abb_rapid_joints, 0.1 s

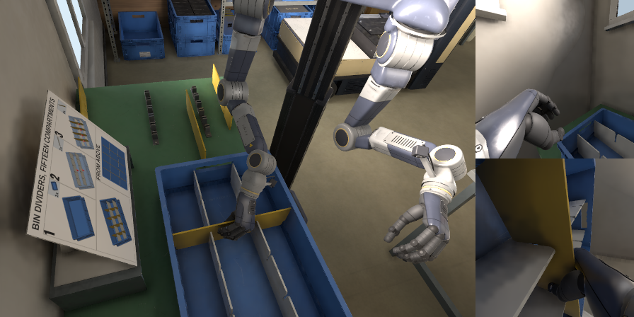R joints -9 14 -39 70 -33 -49 -2, 510 -9 82, 46 -50 -73, 65 75 -11, 1, tips 12 36 125, 22 52 125, 4 52 125, -13 49 121, -27 50 109. L joints 24 6 27 112 54 -70 -13, 468 366 343, 59 -41 -69, -79 -44 -41, 25, tips 15 -27 124, 21 -67 125, 4 -67 125, -12 -67 122, -28 -70 109. Torso joints 756. Base. Camera 900 138 905, -61 -23 -76, -47 88 11
T_ROB_R: MoveAbsJ [-8.9,14.4,-38.6,70.1,-32.9,-48.8,-1.7], vmax, fine, tool0;
T_ROB_R: g_MoveTo 0.8;
T_ROB_R: Set_thumb [12.2,36.0,124.7];
T_ROB_R: Set_index [21.6,51.9,125.1];
T_ROB_R: Set_middle [4.4,51.6,124.6];
T_ROB_R: Set_ring [-12.5,48.8,121.5];
T_ROB_R: Set_little [-27.1,49.8,109.5];
T_ROB_L: MoveAbsJ [23.7,5.9,27.4,112.2,53.9,-70.5,-13.2], vmax, fine, tool0;
T_ROB_L: g_MoveTo 24.7;
T_ROB_L: Set_thumb [15.1,-27.1,124.1];
T_ROB_L: Set_index [21.0,-66.8,125.5];
T_ROB_L: Set_middle [4.1,-66.9,125.4];
T_ROB_L: Set_ring [-12.5,-67.4,121.7];
T_ROB_L: Set_little [-27.7,-69.7,109.3];
Set_torso [755.7];
Set_base [0.0,0.0,0.0];

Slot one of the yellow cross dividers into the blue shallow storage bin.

T_ROB_R: MoveAbsJ [-8.9,14.3,-38.4,67.7,-33.9,-46.1,0.2], vmax, fine, tool0;
T_ROB_R: g_MoveTo 0.0;
T_ROB_R: Set_thumb [10.6,51.0,119.7];
T_ROB_R: Set_index [20.5,43.1,121.4];
T_ROB_R: Set_middle [4.6,49.8,123.3];
T_ROB_R: Set_ring [-11.9,45.9,120.2];
T_ROB_R: Set_little [-27.0,49.8,109.5];
T_ROB_L: g_MoveTo 24.5;
T_ROB_L: Set_thumb [15.2,-27.3,124.5];
T_ROB_L: Set_index [21.0,-67.1,124.7];
T_ROB_L: Set_middle [4.1,-66.9,125.5];
T_ROB_L: Set_ring [-12.5,-67.3,121.7];
T_ROB_L: Set_little [-27.6,-69.6,109.3];
